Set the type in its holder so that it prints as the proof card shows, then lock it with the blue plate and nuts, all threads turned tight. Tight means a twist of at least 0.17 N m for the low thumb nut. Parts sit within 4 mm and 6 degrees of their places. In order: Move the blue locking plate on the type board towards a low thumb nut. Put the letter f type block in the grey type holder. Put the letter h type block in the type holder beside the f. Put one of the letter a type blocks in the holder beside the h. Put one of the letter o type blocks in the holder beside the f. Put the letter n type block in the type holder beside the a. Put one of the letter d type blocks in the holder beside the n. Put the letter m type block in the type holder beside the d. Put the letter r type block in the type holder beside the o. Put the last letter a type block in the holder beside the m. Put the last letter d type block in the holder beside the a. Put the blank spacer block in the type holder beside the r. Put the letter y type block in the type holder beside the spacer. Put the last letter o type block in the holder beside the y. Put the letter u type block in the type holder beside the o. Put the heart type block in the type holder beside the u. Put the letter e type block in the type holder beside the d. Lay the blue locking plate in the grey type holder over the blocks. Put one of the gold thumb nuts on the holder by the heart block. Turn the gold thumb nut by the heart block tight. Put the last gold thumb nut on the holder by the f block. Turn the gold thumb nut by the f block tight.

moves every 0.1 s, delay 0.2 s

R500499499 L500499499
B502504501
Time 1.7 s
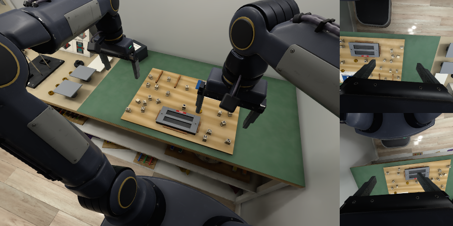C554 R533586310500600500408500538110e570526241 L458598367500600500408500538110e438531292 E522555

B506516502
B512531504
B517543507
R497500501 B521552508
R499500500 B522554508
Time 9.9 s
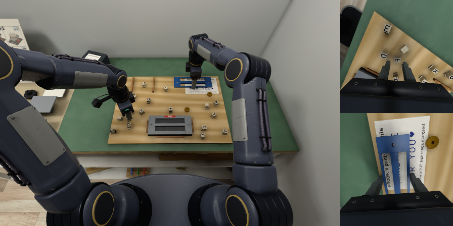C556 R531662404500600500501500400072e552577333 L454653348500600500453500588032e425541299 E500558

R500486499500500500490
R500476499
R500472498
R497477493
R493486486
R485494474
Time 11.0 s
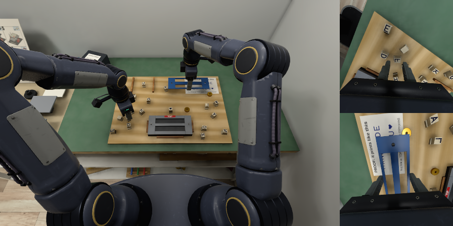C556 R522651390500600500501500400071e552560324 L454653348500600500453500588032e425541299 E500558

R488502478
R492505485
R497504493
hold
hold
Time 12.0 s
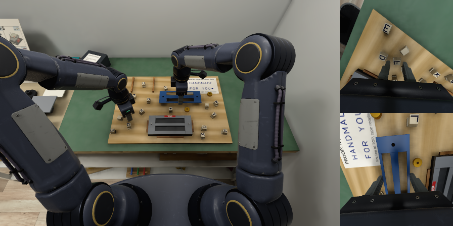C556 R513658375500600499501499400071e549555321 L454657348500600500450500586032e425542301 E500558

R500505499
R500502499
hold
hold
R501499499
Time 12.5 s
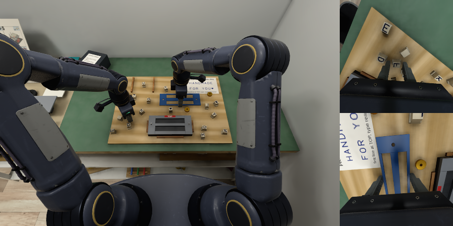C556 R513662376500600500501500400071e548557322 L454659348500600500449500586032e425543303 E500558

hold
hold
hold
R501499499
hold
hold
R500500499500500500511 L501500499500500500468
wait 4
R501499499
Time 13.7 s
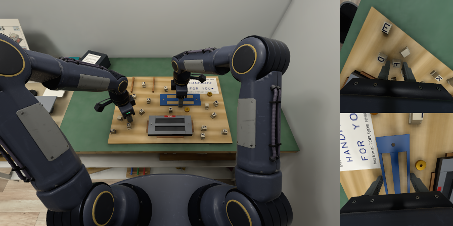C556 R513662375500600500501500400081e548557322 L454659348500600500449500586032e426543303 E500558

L500499499
hold
R500489499 L500492499
R500471499 L500480499
R503463498500502500460 L503472499500497500500
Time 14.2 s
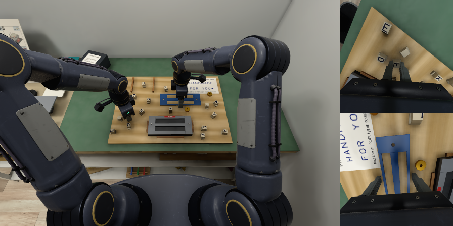C556 R513662375500600500501500400082e548557322 L454659348500600500449500586017e426543303 E500558

R510473495500505500460 L508473497500491500500
R522488489500510500460 L518481495500479500500
R537496483500517500500 L529490493500464500500
R547499478500522500500 L537497490500455500500
R552499476500525500500 L541499489500450500500
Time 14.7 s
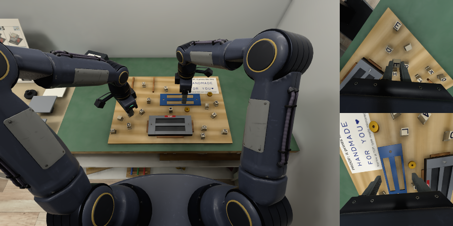C556 R519650373500600500491500400082e552550317 L458648347500600500432500574017e427538297 E500558

R552499475500525500500 L541500489500449500500
R553498475500525500464 L541499489500448500500
R552497475500524500500 L540499489500449500500
R553495475500525500500 L542499489500447499500
R547495477500523500500 L541500489500448499500
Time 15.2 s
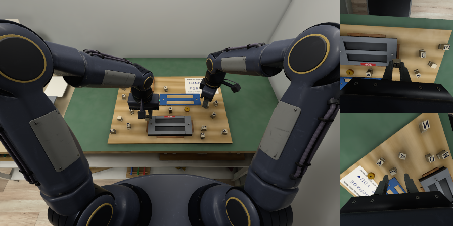C556 R545650361500600501449500414042e564541305 L479648342500600500400500494017e442535297 E500558

R539496480499519500500 L540500489500448499500
R528498486499514500500 L539499489500449500500
R519498491500509499500 L539499489500449500500
R510498494500505499500 L538499490500452500500e536503490
R503498497 L531500491501460500500e529503491
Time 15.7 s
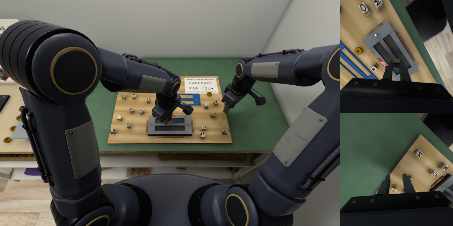C556 R565648351500600500423500436032e572537294 L500648337500600500445500417017e461534295 E500558

R500499499 L523500493501469499500e522503492
L514500496500480499500
L507504497500489499500
L502513498
L500515498500499500500
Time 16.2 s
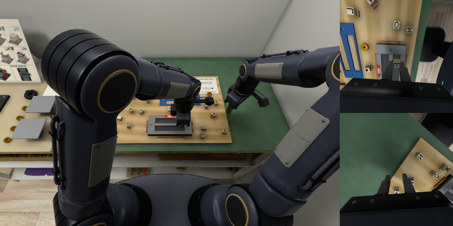C556 R567648351500600500422500438032e573536293 L512648334500600500498500400017e475536290 E500558

L499509499
hold
L499500499
hold
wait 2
R498499499 L498499499
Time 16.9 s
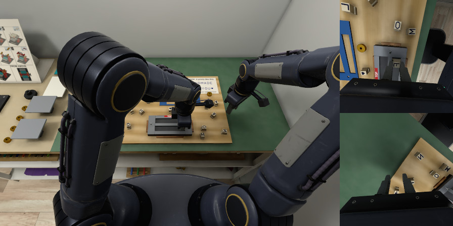C556 R567648351500600500422500438032e573536293 L513653333500600500500500400017e478538292 E500558

hold
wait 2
L500502500
L500505500500499500500
L499507500
L499507500
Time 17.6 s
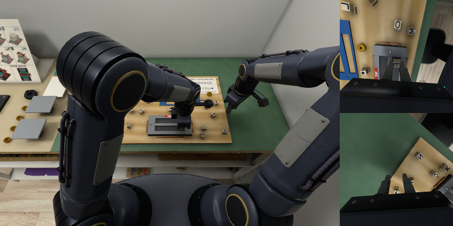C556 R567648351500600500422500438032e573536293 L513653333500600500500500400017e478538292 E500558

L500505499
L502504499
L501502499
hold
L500500499
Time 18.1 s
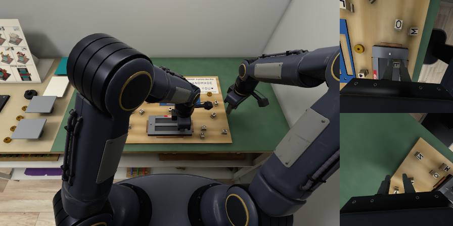C556 R567648351500600500422500438032e573536293 L513656334500600500501500400017e480539293 E500558

hold
L500500499500500500513
hold
hold
hold
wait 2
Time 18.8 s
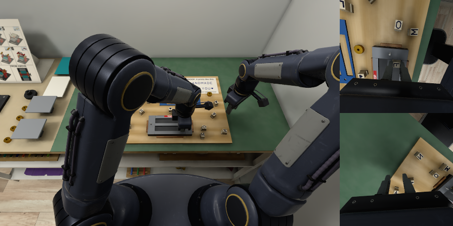C556 R567648351500600500422500438032e573536293 L513656334500600500501500400025e480539293 E500558

L499498499
L499490499
L498483500501501500500
L497483501501506500503
R496500499 L494487502500514500500
R481504499 L488493505500527500500
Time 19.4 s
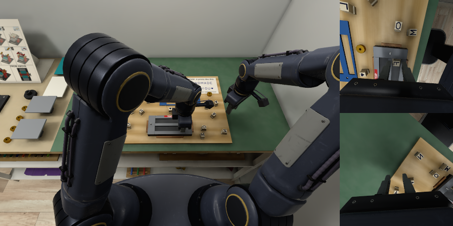C556 R567648351500600500422500438032e573536293 L513653334500600500500500400030e479538292 E500558

R466508499 L482497507500539500500
R462512499 L479500508500546500500
R468514499 L479500509500548500500
R482510499 L479499510500549500500
R494503499 L480499509500549500500
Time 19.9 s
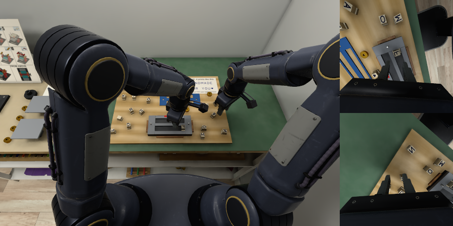C556 R556651351501600500422500438032e568537297 L507650337500600500451500413033e469536295 E500558

L480499509500549500500
L479500509500550500500
L479499509500550500500
L479500509500549501500
L479499509500549501500
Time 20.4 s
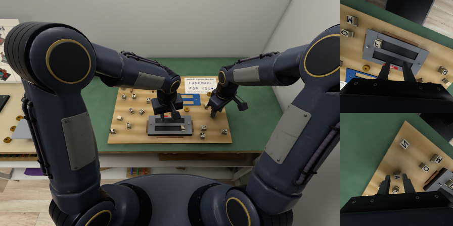C556 R552654351500600500422500438032e566538299 L497650342501600500402501483033e455538302 E500558

L479499509500550500500
L480499509500549500500
L480500509500549500500
L479500509500550500500e473510507
L479500509500549500500
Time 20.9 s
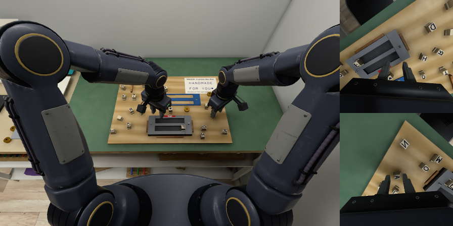C556 R552654351500600500422500438032e566538299 L486650347500600500423500564033e442541306 E500558

L479500510500550500500
L480499509500549500500
L480499509500550500500
L480500509501548500500
L483501508501542500500
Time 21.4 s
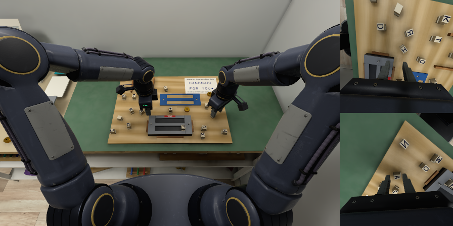C556 R552654350500600500422500438032e566538299 L476650352500600500501500600033e430546308 E500558

L486502506500534500500
L491507503500523500500
L494512502500515500500
L497509500500507500500
L499504500
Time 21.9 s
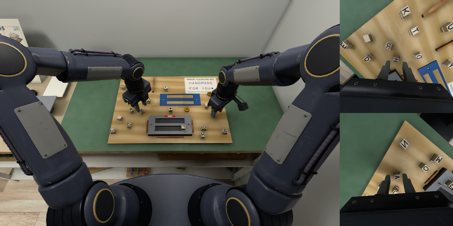C556 R552654350500600500422500438032e566538299 L468651356500600500563500578033e422550310 E500558

hold
hold
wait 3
L501498499
hold
hold
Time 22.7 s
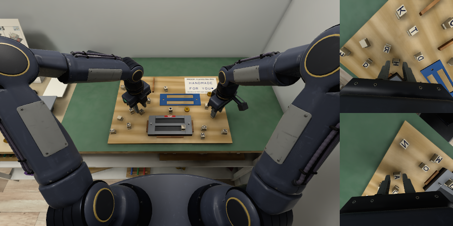C556 R552654350500600500422500438032e566538299 L467654357500600500568500574033e421551311 E500558

hold
L499507499
L498513499
L498515499
L500510499
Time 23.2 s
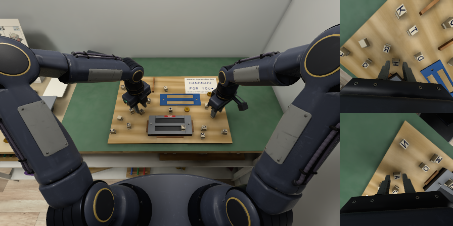C556 R552654351500600500422500438032e566538299 L467656357500600500568500574033e421551311 E500558

L500505499
hold
hold
L500499499501500500467
hold
L500499499500500500500
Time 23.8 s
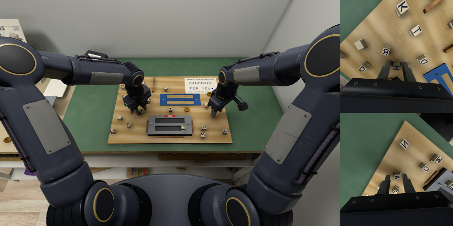C556 R552654350500600500422500438032e566538299 L467659357500600500567500574033e422553313 E500558

hold
hold
hold
L500497499
L500486499
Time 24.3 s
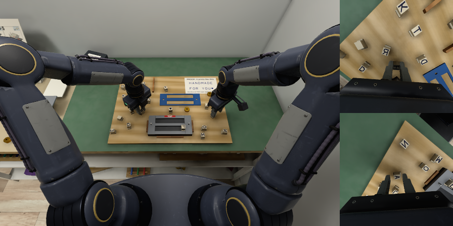C556 R552654350500600500422500438032e566538299 L467659357500600500567500574017e422553313 E500558

L501475499
L507472497500497500500
L516477494500493500500
L531486490500486500500
L543494487500480500500
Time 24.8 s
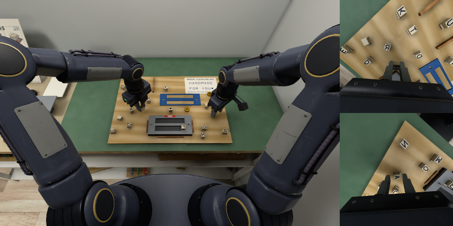C556 R552654350500600500422500438032e566538299 L469650356500600500565500576017e422550310 E500558

L552500484500476500500
L554500483500475500500
L555500482500474500500e537501510
L553499483500475499500
L547499485500478499500
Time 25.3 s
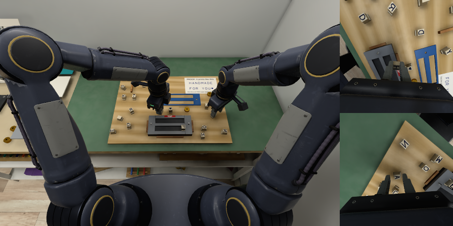C556 R552654350500600500422500438032e566538299 L492648349500600500533500594017e436547312 E500558

L537499488500482500500
R499499499 L524501492500488500500
L515503494500492499500
L506511497
L502516498
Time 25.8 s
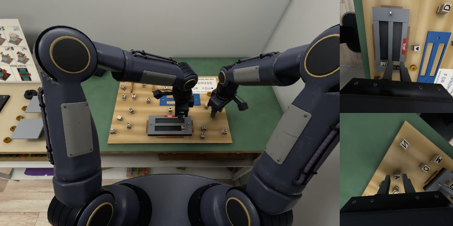C556 R552654350500600500422500438032e566538299 L511649343500600500502500600017e451548314 E500558

L500513499
hold
hold
hold
R499506499500499500500 L500500500
R498512499500498500500 L501501500
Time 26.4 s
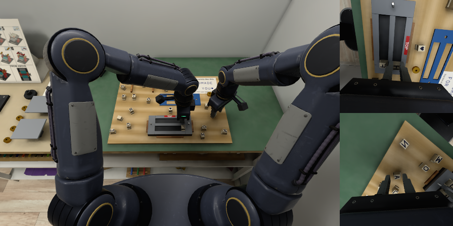C556 R552654350500600500422500438032e566538299 L513654343501600500500500600017e454550316 E500558

R498513498 L500504500
R499510498e495504507 L500506499
R500505499e496502504 L500506499
Re498501502 L501505499
hold
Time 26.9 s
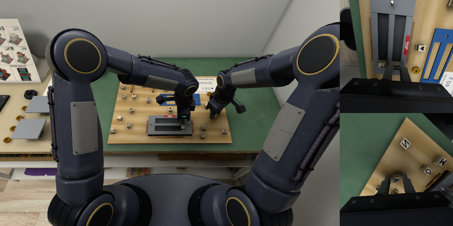C556 R551659350500600500423500437032e565539302 L513655343501600500500500600017e455550317 E500558

L501500499
hold
hold
R499499499500500500468 L500500499500500500513
hold
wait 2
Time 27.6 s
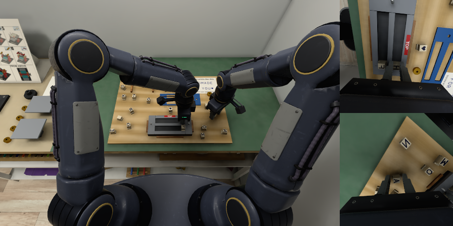C556 R551659350500600500423500437032e564540302 L513656343500600500500500600017e456551317 E500558

hold
hold
L500494499
L500486499
R500492499 L496482502500499500500
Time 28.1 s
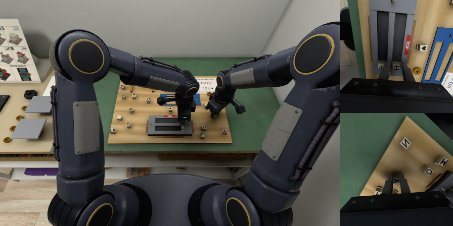C556 R551659350500600500423500437017e564540302 L513656343500600500500500600030e456551317 E500558

R500480499 L490485505500496500503
R497472499500503500500 L478491513500492500500
R493473498500509500500 L464496522500486500500
R485481497500521500500 L454499530500482500500
R476491495500536500500 L450499533500480500500
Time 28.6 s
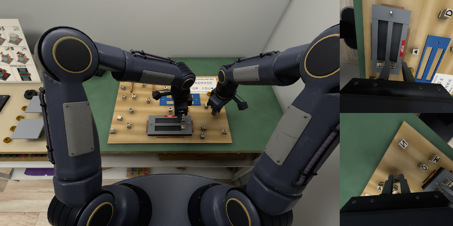C556 R551651350500600500421500439017e565537298 L508650347500600500492500600030e452548315 E500558

R469498494500546500500 L449499533500480500500
R466500493500550500500 L450499532500480500500
R466499493500551500500 L450500532500480501500
R466499493500551500500 L450500532501480501500
R466500493500552500500 L450500532501480500500
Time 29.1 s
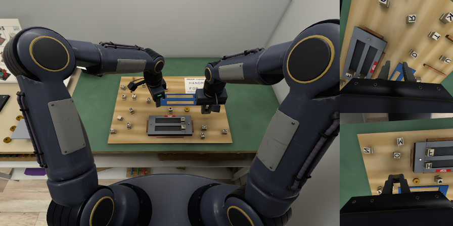C556 R537648348500600500400500505017e556534295 L483650364501600500458501591033e439549314 E500558

R465500493500553500500 L449499533501480500500
R465500493501553500500 L449499533500480500500
R465499493501553500500 L449499533500480500500
R469499494501547501500 L455500529500482500500
R474499495500540501500 L461501526500484501500
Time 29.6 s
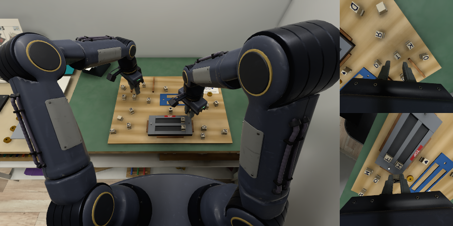C556 R519648345501600500444500583017e537534292 L457650381501600500429500570033e431553317 E500558

R482500496500530501500e474505493 L473505518500488501500
R488500497500521500500e480504495 L482510512501492501500
R494505498500511500500 L491510506501496500500
R498513498 L497506502
R500515499
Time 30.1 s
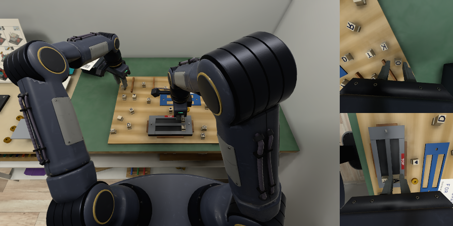C556 R509648343500600500498500600017e523535288 L441653392500600500415500553033e428561321 E500558

R501509499
R501502499
hold
hold
hold
hold
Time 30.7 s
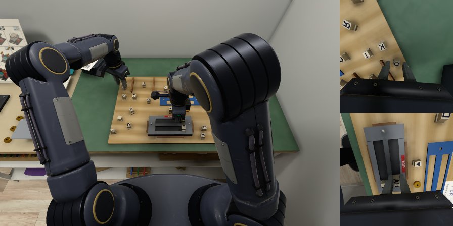C556 R508653343500600500499500600017e521537290 L441654392500600500415500552033e427562322 E500558

R502499499 L501499499
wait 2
R501500499 L501499499
hold
L501500499500499500500
R502501499500501500500 L500506499500494500500
R503504499 L500512499500489500500
R502506499 L500513499500491500500
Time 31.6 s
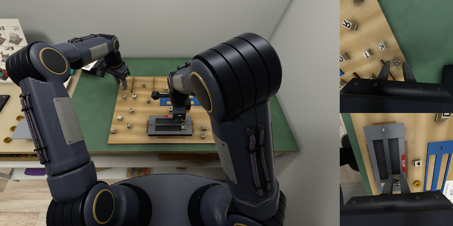C556 R509653343500600500499500600017e521537290 L441654392500600500414500551033e427562322 E500558

R501507499 L501510499
R502505499 L500504499
R503503499
R503501499
hold
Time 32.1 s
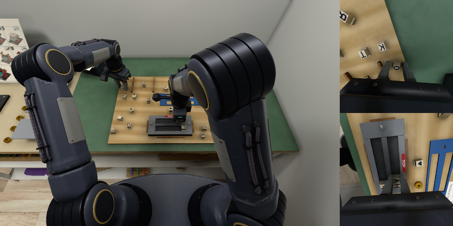C556 R510656343500600500500500600017e520538292 L441659392500600500409500542033e428564324 E500558

hold
R502500499500500499513 L501499499500500500467
hold
hold
hold
hold
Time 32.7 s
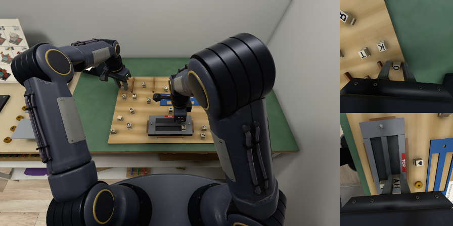C556 R510656343500600500500500600017e520539292 L441659392501600500409500542033e428564324 E500558

hold
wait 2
R500495499 L501492499
R500488499 L500480499
R504484498500497501503 L504471497500501500500
R512486497500491501500 L510473492500504500500
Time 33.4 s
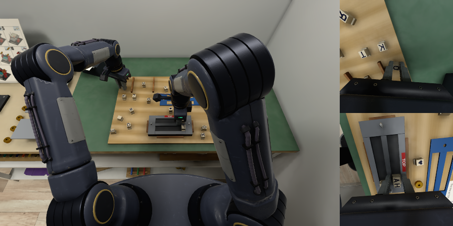C556 R510656343501600500500500600030e520538292 L441659392500600500409500542017e428563323 E500558

R526491494500481500500 L521481482500509501500
R542495490501468500500 L533491471500515501500e502482486
R554498486500458500500 L543496463500520500500e504482486
R559500485500453500500 L547499460500522500500
R559500486500453500500 L547499460500522500500
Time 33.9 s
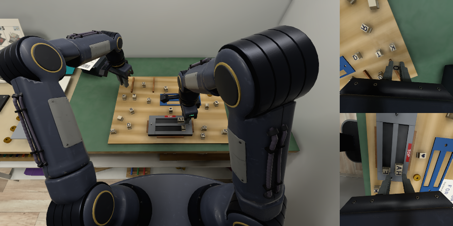C556 R520650341500600500475500597030e531533289 L448648386500600500415500553017e429555317 E500558

R561499485500452500500 L548499458499523500500
R554499486500457499500 L546499459499522500500
R546500488500463499500 L546499459500522499500
R534504491500472499500 L546499458500523499500
R522509494500482500500 L546499459500522500500
